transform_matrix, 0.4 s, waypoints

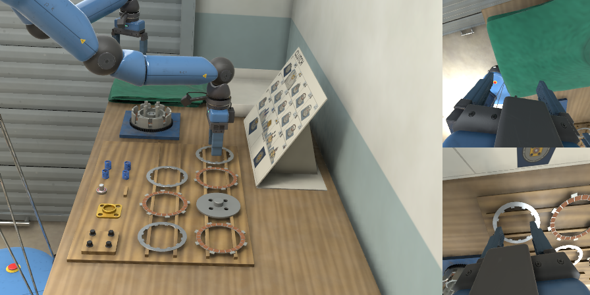R 644 -219 46, 0 0 -100, -28 -96 0, 58. L 553 352 137, 0 0 -100, 72 -70 0, 94. Base. Camera 43 -1519 777, 38 80 -46, 91 -40 7
right matrix: 0.961 -0.275 0.001 0.644 -0.275 -0.961 0.001 -0.219 0.000 -0.001 -1.000 0.046; gripper: 0.058
left matrix: 0.696 0.718 -0.002 0.553 0.718 -0.696 0.003 0.352 0.000 -0.004 -1.000 0.137; gripper: 0.094
base: 0.000 0.000 0.000

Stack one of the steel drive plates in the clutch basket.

right matrix: 0.961 -0.276 0.002 0.644 -0.276 -0.961 0.000 -0.219 0.002 -0.001 -1.000 0.037
